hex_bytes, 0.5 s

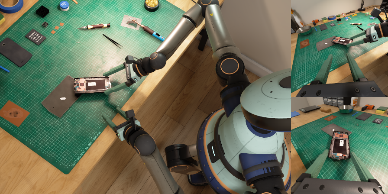R -16 1439 787, -81 56 -16, -11 12 99, 74. L 8 1357 616, -47 54 70, 84 4 54, 46. Camera 2222, 8 89 45, 100 -9 0

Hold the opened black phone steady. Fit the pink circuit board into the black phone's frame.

9309C79694F1864A233377EC8097888008008006B4
